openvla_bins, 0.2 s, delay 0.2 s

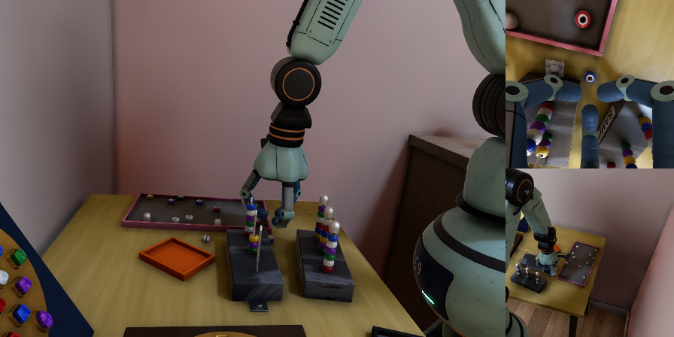R 37 94 676, -12 93 35, 96 19 -18, 19, tips 0 -18 133, 15 8 132, -15 9 133. Base. Camera 1150, 9 -95 -29

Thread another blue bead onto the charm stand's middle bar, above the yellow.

127 135 130 128 126 127 33 128 128 128 128 128 128 128 128 128 128 128 128
